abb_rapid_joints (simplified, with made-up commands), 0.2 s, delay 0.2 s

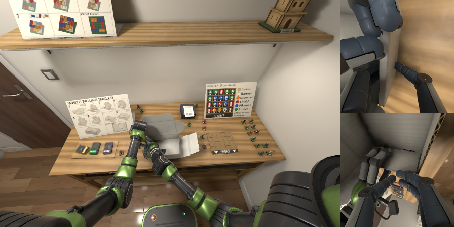R joints -44 -5 98 -46 -33 -102, 486 118 91, 40 47 -79, -90 7 -42, 1, tips 0 -11 145, 12 6 145, -12 10 147. L joints -10 16 76 -18 -97 -85, 545 118 24, -8 -36 -93, 5 93 -36, 3, tips 0 1 142, 12 -19 146, -12 -19 146. Torso joints 712. Base. Head -5 50. Camera 110 -7 894, 64 -6 -76, -10 -100 0
T_ROB_R: MoveAbsJ [-43.7,-5.4,98.3,-45.8,-32.5,-102.1], v10, fine, tool0;
T_ROB_R: g_MoveTo 1.5;
T_ROB_R: Set_thumb [0.0,-10.9,145.4];
T_ROB_R: Set_index [11.5,5.9,144.6];
T_ROB_R: Set_middle [-11.5,9.5,146.6];
T_ROB_L: MoveAbsJ [-10.5,16.3,75.5,-18.3,-96.6,-85.4], v10, fine, tool0;
T_ROB_L: g_MoveTo 2.8;
T_ROB_L: Set_thumb [0.0,0.9,142.4];
T_ROB_L: Set_index [11.5,-18.9,145.7];
T_ROB_L: Set_middle [-11.5,-19.2,145.5];
Set_torso [712.4];
Set_base [0.0,0.0,0.0];
Set_head [-5.5,49.8];

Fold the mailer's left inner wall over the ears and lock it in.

T_ROB_R: MoveAbsJ [-43.5,-5.5,95.7,-48.7,-30.5,-98.7], v60, fine, tool0;
T_ROB_R: g_MoveTo 5.9;
T_ROB_R: Set_thumb [0.0,-11.0,145.3];
T_ROB_R: Set_index [11.5,13.9,148.6];
T_ROB_R: Set_middle [-11.5,9.9,146.7];
T_ROB_L: MoveAbsJ [-12.8,17.0,74.5,-22.9,-97.3,-83.9], v100, fine, tool0;
T_ROB_L: g_MoveTo 0.0;
T_ROB_L: Set_thumb [0.0,-14.6,134.0];
T_ROB_L: Set_index [11.5,1.6,136.7];
T_ROB_L: Set_middle [-11.5,2.2,136.4];
